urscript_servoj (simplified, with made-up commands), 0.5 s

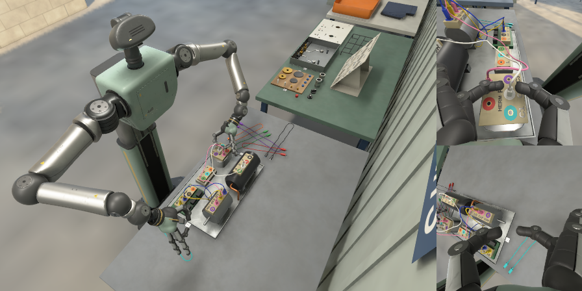R joints 79 85 -85 116 -47 10 -168, 521 -322 250, 40 49 -77, 42 -85 -32, 22, tips 0 -21 129, 23 101 131, 0 19 130, -23 103 129. L joints 33 75 -75 114 -32 30 113, 329 168 107, -6 -88 -48, -100 8 -2, 17, tips 0 19 128, 23 -101 130, 0 -16 131, -23 -101 130. Torso joints 819. Base. Camera 905 -640 1247, -38 54 -75, 84 55 -4
right: servoj([1.3774, 1.4901, -1.4877, 2.0234, -0.8249, 0.1720, -2.9322])
right: rq_move(211)
right: set_thumb([0.000, -0.021, 0.129])
right: set_index([0.023, 0.101, 0.131])
right: set_middle([0.000, 0.019, 0.130])
right: set_ring([-0.023, 0.103, 0.129])
left: servoj([0.5839, 1.3114, -1.3038, 1.9844, -0.5550, 0.5225, 1.9797])
left: rq_move(221)
left: set_thumb([0.000, 0.019, 0.128])
left: set_index([0.023, -0.101, 0.130])
left: set_middle([0.000, -0.016, 0.131])
left: set_ring([-0.023, -0.101, 0.130])
set_torso([0.819])
set_base([0.000, 0.000, 0.0000])

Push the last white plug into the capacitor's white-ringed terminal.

right: set_thumb([0.000, -0.020, 0.129])
right: set_index([0.023, 0.104, 0.128])
right: set_ring([-0.023, 0.103, 0.128])
left: servoj([0.5842, 1.3131, -1.3028, 1.9860, -0.5549, 0.5249, 1.9810])
left: rq_move(241)
left: set_thumb([0.000, 0.014, 0.128])
left: set_index([0.023, -0.102, 0.129])
left: set_middle([0.000, -0.011, 0.131])
left: set_ring([-0.023, -0.102, 0.129])
set_base([0.000, 0.000, -0.0002])
